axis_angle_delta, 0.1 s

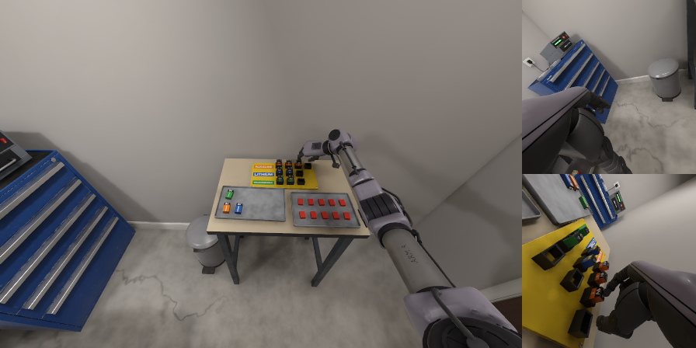R 603 -683 67, 42 -26 -87, 75 64 17, 20, tips 15 22 124, 23 70 126, 5 44 74, -11 40 66, -27 38 60. L 415 300 -9, 0 0 -100, -100 0 0, 96, tips 15 12 123, 26 -105 124, 5 -106 125, -16 -106 122, -40 -102 103. Base. Head -41 45. Camera 222 -55 655, 53 -47 -70, -66 -75 0

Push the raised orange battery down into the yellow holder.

right position: 0.1 1.2 1.0; rotation: 0.31 0.94 -0.12 2.0; gripper: 2.0; thumb: 0.0 0.0 0.0; index: 0.0 0.0 0.1; middle: 0.0 0.0 0.0; ring: 0.0 0.0 0.0; little: 0.0 0.0 0.0
left position: -0.1 0.1 0.1
base: 0.0 0.0 0.0
